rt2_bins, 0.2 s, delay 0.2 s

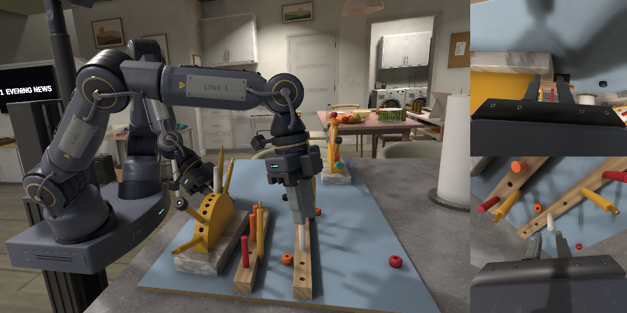R 648 -253 115, 16 -11 -98, 54 84 0, 25. L 450 -87 55, 70 -21 -68, 26 97 -2, 30. Base. Camera 648 -762 361, -23 94 -25, 97 22 -7

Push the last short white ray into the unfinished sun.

0 126 130 118 128 128 128 197 128 128 128 128 128 128 186 128 128 128
